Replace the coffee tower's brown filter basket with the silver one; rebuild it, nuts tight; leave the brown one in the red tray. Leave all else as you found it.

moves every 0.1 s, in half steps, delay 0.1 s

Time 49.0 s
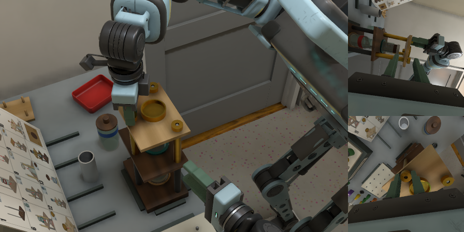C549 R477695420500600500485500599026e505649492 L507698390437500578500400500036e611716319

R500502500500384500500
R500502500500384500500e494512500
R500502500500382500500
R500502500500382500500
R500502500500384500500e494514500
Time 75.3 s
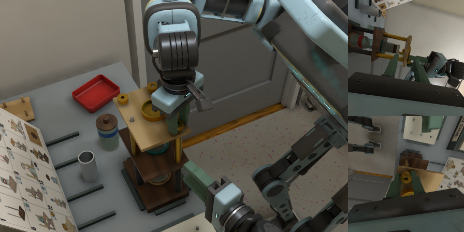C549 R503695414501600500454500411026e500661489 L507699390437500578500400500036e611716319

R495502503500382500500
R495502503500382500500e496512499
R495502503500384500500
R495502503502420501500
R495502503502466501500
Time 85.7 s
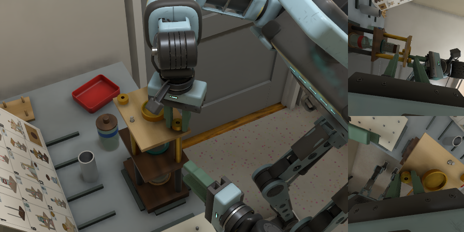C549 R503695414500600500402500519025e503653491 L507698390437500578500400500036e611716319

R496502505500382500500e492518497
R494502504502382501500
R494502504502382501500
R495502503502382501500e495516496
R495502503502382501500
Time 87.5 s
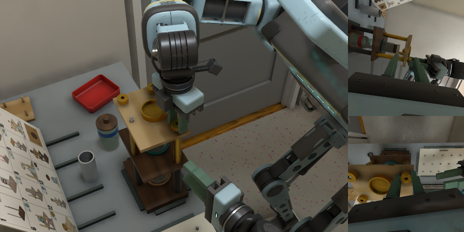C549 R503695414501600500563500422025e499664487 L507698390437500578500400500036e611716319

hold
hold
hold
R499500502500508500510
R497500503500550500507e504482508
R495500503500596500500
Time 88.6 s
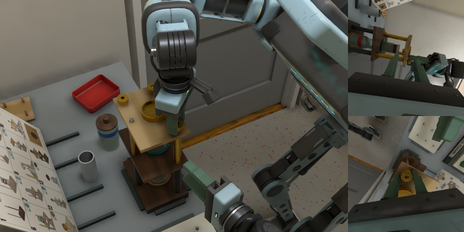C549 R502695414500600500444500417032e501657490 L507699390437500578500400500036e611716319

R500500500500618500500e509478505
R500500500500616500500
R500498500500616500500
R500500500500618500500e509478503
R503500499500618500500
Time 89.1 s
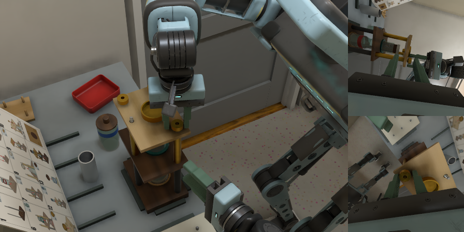C549 R502695414500600500400500503032e503654491 L507698390437500578500400500036e611716319

R502500501500616500500e511476504
R500500500500618500500
R500500500500618500500e514474503
R500500500500618500500
R500498500500616500500e516474503
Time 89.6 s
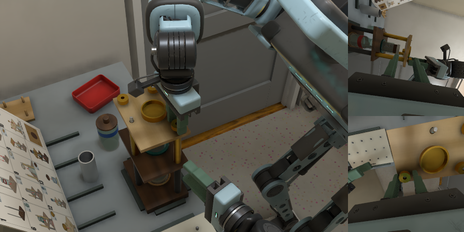C549 R502695414500600501460499592032e506647491 L507698390437500578500400500036e611716319

R498500499500618500500
R498500499499618502500e519472500
R500500500499608502487
R502498501500568500500
hold
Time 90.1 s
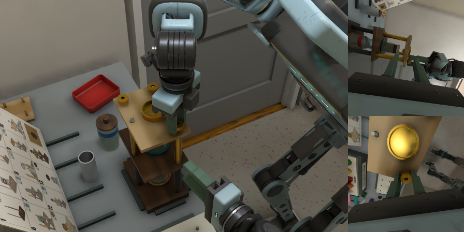C549 R502695414500600501559500581026e511640491 L507698390437500578500400500036e611716319

hold
R500500500500492500500
R500500500500452500490
R499500502500408500500
R499500502501390498500
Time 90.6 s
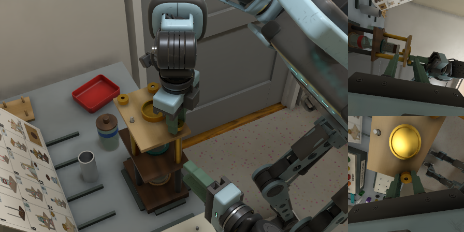C549 R502695414500600500541500591026e510641491 L507699390437500578500400500036e611716319

R501500503501386498500e483528501
R499500502500386500500
R499500502500386500500e487522500
R499500504500386500500
R499500504502386501500e488524498
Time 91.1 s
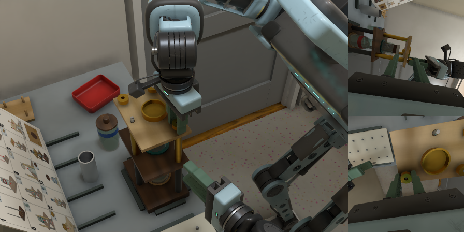C549 R503695414500600500438500578026e505648491 L507698390437500578500400500036e611716319

R499500504502386501500
R497500503502386501500e491520495
R497502503502386501500
R497502503502386501500e493518496
R494502504502386501500
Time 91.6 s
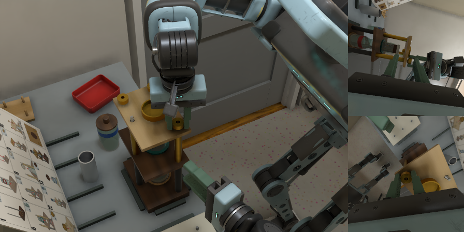C549 R503695414501600500402501481026e502655490 L507698390437500578500400500036e611716319

R494502504502386501500e494516498
R492502504502386501500
R492502504502386501500e495516496
R495502503501386503500
R495504503499386502500e495514496
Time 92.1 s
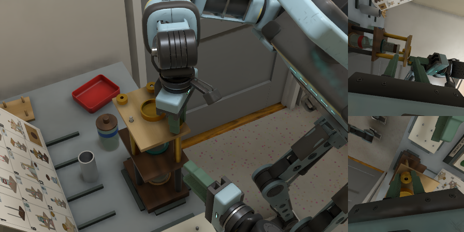C549 R503694414501600500482500402026e500660489 L507698390437500578500400500036e611716319

R495502503502386501500
R492502504501386503500
R495502503500386500500e497512497
R495502503500394500500
R495500503501436503500
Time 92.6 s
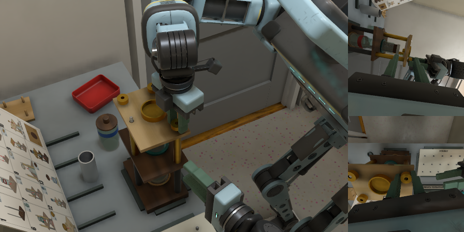C549 R503694414501600500578499437026e499664487 L507699390437500578500400500036e611716319

R495500503501478503500
hold
hold
hold
R497496503e503486503
R497492503e505480504
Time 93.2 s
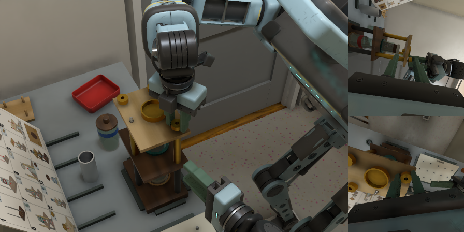C549 R503694414500600500584500446026e499664487 L507698390437500578500400500036e611716319

hold
hold
hold
R496486501500526500500e509470503
R492476499500552500500e515456505
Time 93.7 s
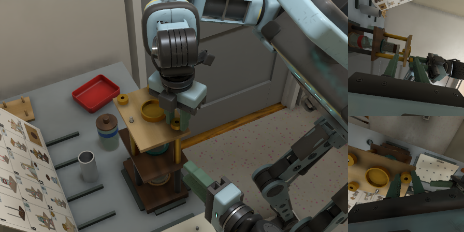C549 R503693414501600500583500444026e500660488 L507699390437500578500400500036e611716319

R479476495499572502500e514468496
R467486485500586500500e512482483
R458494480500596500500e512486477
R456498479500600500500e513488475
R456500479500598500500e513494473
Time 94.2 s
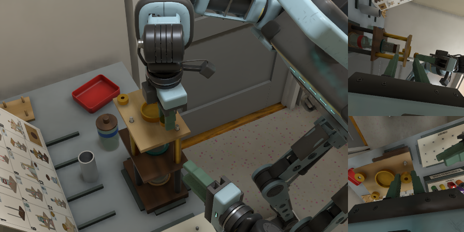C549 R495689411501600501519500402026e504654484 L507699390437500578500400500036e611716319

R456502479499594502500e512496470
R464510481499576502500e508502475
R473520487500552500500e504508482
R483528494500526500500
R492530497
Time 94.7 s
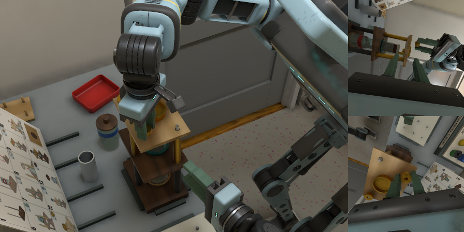C549 R485692406501600500452501412026e506656478 L507699390437500578500400500036e611716319

R498520499
hold
hold
R500500500500500500510
R500500500500500500508
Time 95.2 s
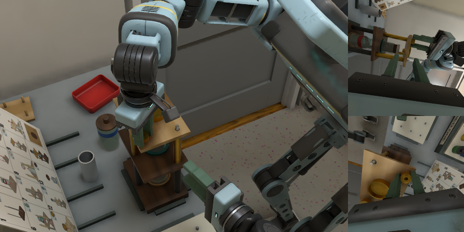C549 R484696406500600500451500413026e505657479 L507698390437500578500400500036e611716319

hold
hold
R500498500500502500500
R500482500500512500500
R501468503500526500500
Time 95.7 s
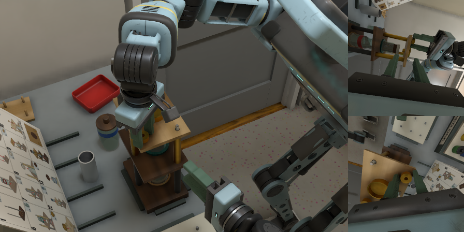C549 R484695406500600500450500414034e505656479 L507699390437500578500400500036e611716319

R502466511500556500500
R503474522500586500500e503476522
R502482532500600500500e499474534
R502488537500604500500e497476539
R504492537500606500500e496482543
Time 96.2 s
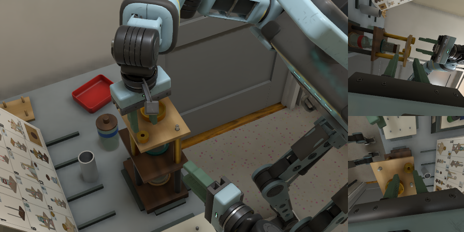C549 R485688411500600500406500466034e506650485 L507699390437500578500400500036e611716319

R504494537500606500500e497482541
R504498537501606498500e500482542
R504500537501606498500e501482540
R504500537500604500500e503482541
R504500537500604500500e505480542
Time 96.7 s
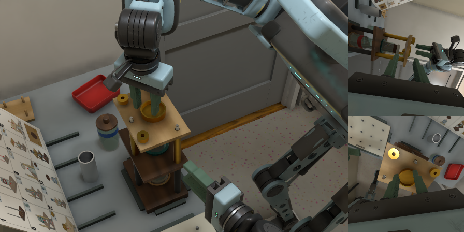C549 R486687422500600500421500562034e506645497 L507698390437500578500400500036e611716319

R504502537500606500500e507480541
R502502537500606500500e510480539
R504504537501604498500e512480540
R504502537500604500500e512480538
R502502537500602500500e512484538
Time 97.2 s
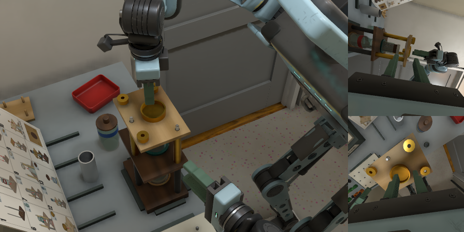C549 R487688432500600501510499600034e509639508 L507698390437500578500400500036e611716319

R502504537498600499500e502498539
R504506533500594500500e487520538
R502506530501586498500e476536532
R502504526500574500500e482532528
R501502522500562500500
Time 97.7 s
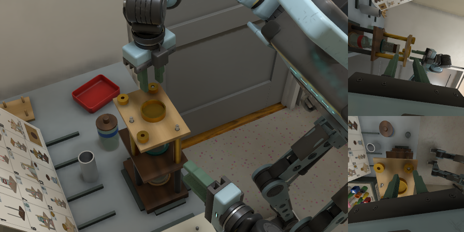C549 R488689441500600500579499561034e507643516 L507698390437500578500400500036e611716319

R502502513500540500500
hold
hold
R500500500
R500502500
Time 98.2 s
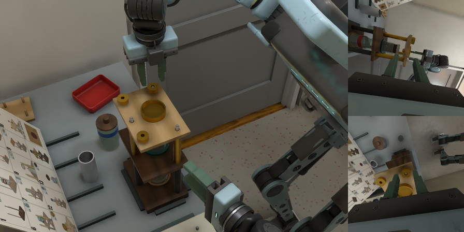C549 R488689444500600500594500534034e506644519 L507699390437500578500400500036e611716319

R500512500
R499526497
R499532497
R499528497
R500516500
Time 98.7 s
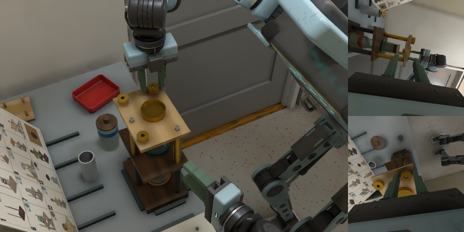C549 R488695444500600500594500534034e505647519 L507699390437500578500400500036e611716319

hold
hold
R500500500500500500481
hold
hold
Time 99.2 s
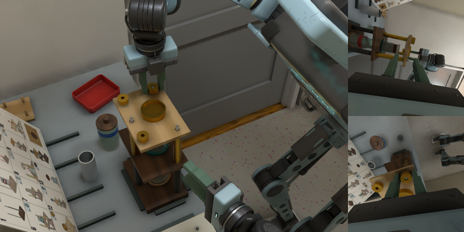C549 R488696444500600500594500534026e505647519 L507699390437500578500400500036e611716319

hold
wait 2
R500500500500450500500e488520498
R500500500500402500500
R500500500500386500500
R500500500500384500500
